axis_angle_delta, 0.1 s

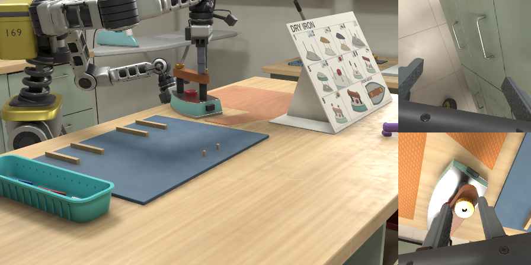R 459 -269 1037, 0 0 -100, -27 -96 0, 36. L 445 195 762, 29 -30 -91, 19 -91 36, 110. Base. Camera 229 -1784 1316, 14 95 -29, 99 -15 -2

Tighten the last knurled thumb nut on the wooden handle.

right position: 0.0 0.0 0.0; rotation: 0.00 0.00 1.00 28.0
left position: 0.0 0.0 0.0
